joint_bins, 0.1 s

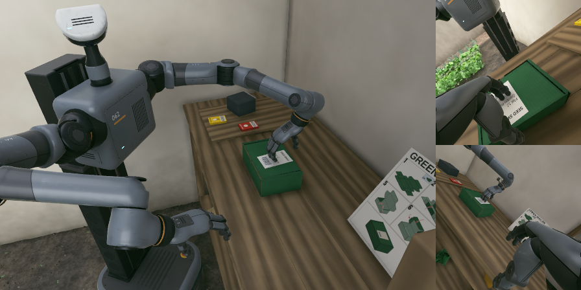R joints 31 115 -37 124 148 -30 -52, 493 -285 1013, 17 21 -96, 60 75 27, 78, tips 17 -1 123, 28 94 125, 6 94 125, -17 94 121. L joints 73 50 -66 69 110 -103 -110, 597 243 933, 10 16 -98, 83 54 17, 78, tips 17 1 123, 28 -93 124, 6 -94 125, -17 -94 121. Torso joints 638. Base. Camera 723 -692 1613, -32 76 -57, 94 35 -6

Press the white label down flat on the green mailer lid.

128 127 128 128 126 128 129 207 128 128 128 128 128 128 128 128 128 128 128 128 127 127 128 126 127 128 127 208 128 128 128 128 128 128 128 128 128 128 128 128 128 128 128 128
